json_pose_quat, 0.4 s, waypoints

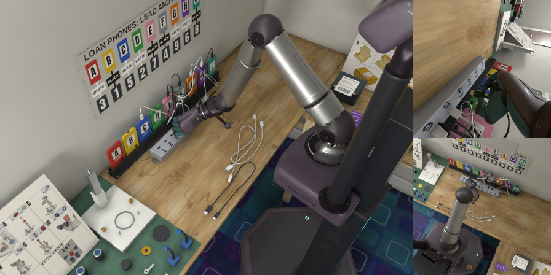R 592 176 85, 84 5 -53, -17 97 -18, 4, tips 18 33 107, 18 59 109, 7 44 65, -10 43 58, -22 41 52. Base. Camera -175 811 1168, 45 -47 -76, -72 -69 0
{"arm": {"position": [0.592, 0.176, 0.085], "rotation": [0.482, -0.120, 0.867, -0.037], "gripper": 0.004, "thumb": [0.018, 0.033, 0.107], "index": [0.018, 0.059, 0.109], "middle": [0.007, 0.044, 0.065], "ring": [-0.010, 0.043, 0.058], "little": [-0.022, 0.041, 0.052]}, "base": [0.000, 0.000, 0.000]}

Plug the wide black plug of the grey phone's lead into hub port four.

{"arm": {"position": [0.608, 0.168, 0.070], "rotation": [0.506, -0.133, 0.850, -0.060], "gripper": 0.000, "thumb": [0.018, 0.036, 0.105], "index": [0.019, 0.054, 0.106], "ring": [-0.010, 0.043, 0.057], "little": [-0.021, 0.041, 0.052]}}
